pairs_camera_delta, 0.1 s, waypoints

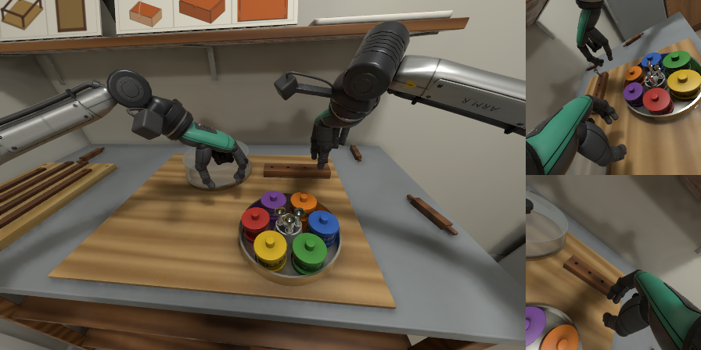R 131 -37 404, 3 80 60, 10 -60 80, 23, tips 15 28 124, 23 66 125, 7 66 125, -10 40 66, -22 39 59. L -85 11 394, 4 81 58, -91 27 -31, 45, tips 14 -17 124, 23 -76 125, 6 -76 125, -10 -40 66, -21 -39 59. Base. Camera 330, -4 -82 -58

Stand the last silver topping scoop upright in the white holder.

R: position x=+23 y=-21 z=+40 rotation rx=+2.4 ry=+0.0 rz=+0.1 grip=+1 thumb thumb_x=+0 thumb_y=+0 thumb_z=+0 index index_x=+0 index_y=+0 index_z=+0 middle middle_x=+0 middle_y=+1 middle_z=+0 ring ring_x=+0 ring_y=+0 ring_z=-2 little little_x=+1 little_y=+0 little_z=+0 | L: position x=+0 y=+0 z=+0 rotation rx=-0.2 ry=-0.4 rz=-0.3 grip=-1 thumb thumb_x=+0 thumb_y=+0 thumb_z=+0 index index_x=+0 index_y=+0 index_z=+0 middle middle_x=+0 middle_y=+0 middle_z=+0 ring ring_x=+0 ring_y=+0 ring_z=+0 little little_x=+0 little_y=+0 little_z=+0 | base forward=+0 left=+0 turn_left=+0.0
